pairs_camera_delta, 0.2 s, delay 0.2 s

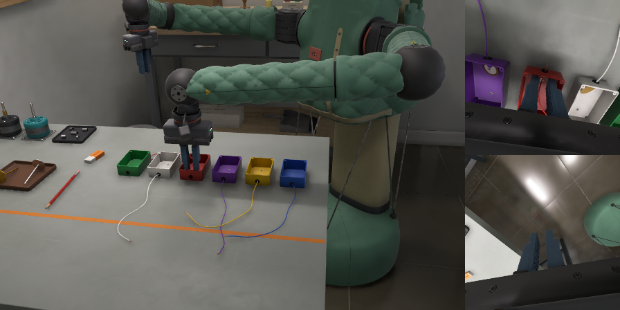R -296 -289 1512, 4 89 45, 66 -36 66, 12. L -102 30 1125, 4 89 46, -98 -6 20, 13. Camera 569, -4 -89 -46

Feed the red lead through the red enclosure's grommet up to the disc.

R: position x=+0 y=+0 z=+0 rotation rx=+0.0 ry=+0.0 rz=+0.1 | L: position x=-3 y=-11 z=-21 rotation rx=+0.0 ry=+0.0 rz=+0.0
